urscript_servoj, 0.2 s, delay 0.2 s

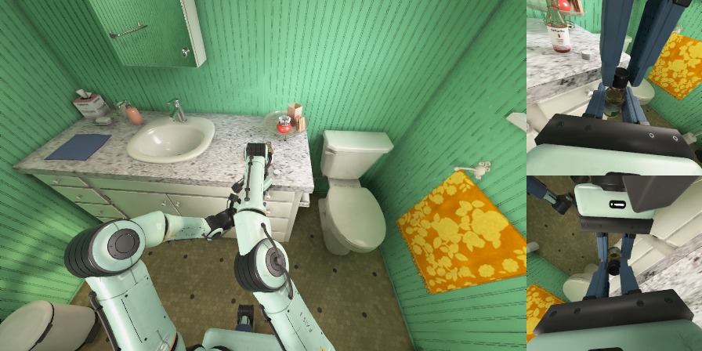R joints 118 -68 92 53 50 94 35, 429 60 95, 0 0 -100, 53 85 0, 23. L joints 15 22 15 125 122 42 5, 434 55 45, 68 -68 -26, -70 -71 0, 31. Torso joints 264. Camera 34 7 672, 66 6 -75, 8 -100 0
servoj([2.0612, -1.1924, 1.6098, 0.9308, 0.8743, 1.6399, 0.6051]) # right
rq_move(193) # right
servoj([0.2657, 0.3877, 0.2571, 2.1863, 2.1240, 0.7279, 0.0793]) # left
rq_move(171) # left
set_torso([0.264])

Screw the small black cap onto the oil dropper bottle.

servoj([2.0571, -1.2392, 1.5140, 0.9466, 0.9671, 1.6701, 1.5768]) # right
rq_move(209) # right
servoj([0.2655, 0.3864, 0.2569, 2.1881, 2.1248, 0.7257, 0.0789]) # left
rq_move(255) # left
